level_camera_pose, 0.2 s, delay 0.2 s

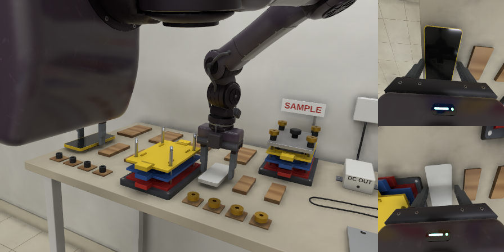R 95 330 734, 1 100 0, 89 0 -46, 67. L -305 330 938, 0 100 0, 89 0 -45, 82. Base. Camera 354, 2 28 96, 100 -6 0
R524583434501600500589500454067 L424583485500600500589500455082 B500500500

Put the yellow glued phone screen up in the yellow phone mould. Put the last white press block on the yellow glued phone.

R524583433500600500589500454045 L424583485500600500589500454066
